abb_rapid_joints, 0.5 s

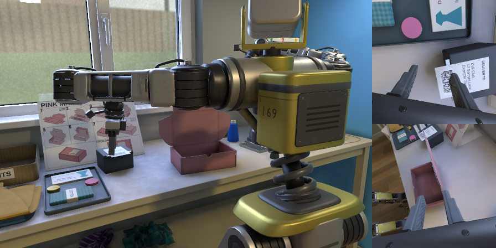R joints 101 52 -85 83 129 -78 -47, 501 -174 325, 5 68 -73, 99 -15 -7, 31. L joints 91 58 -101 92 82 -79 112, 491 348 110, 9 11 -99, 97 -23 6, 58. Torso joints 351. Base. Camera -527 468 420, 90 -37 -22, -39 -92 -2
T_ROB_R: MoveAbsJ [100.7,52.5,-84.6,83.4,129.3,-77.9,-47.4], vmax, fine, tool0;
T_ROB_R: g_MoveTo 31.3;
T_ROB_L: MoveAbsJ [91.4,58.1,-101.0,91.5,82.3,-79.4,111.6], vmax, fine, tool0;
T_ROB_L: g_MoveTo 57.6;
Set_torso [351.2];
Set_base [0.0,0.0,0.0];

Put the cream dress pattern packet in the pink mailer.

T_ROB_R: MoveAbsJ [99.7,49.8,-82.6,77.8,130.4,-79.5,-54.6], vmax, fine, tool0;
T_ROB_L: MoveAbsJ [85.4,52.5,-96.2,55.7,92.9,-79.9,98.0], vmax, fine, tool0;
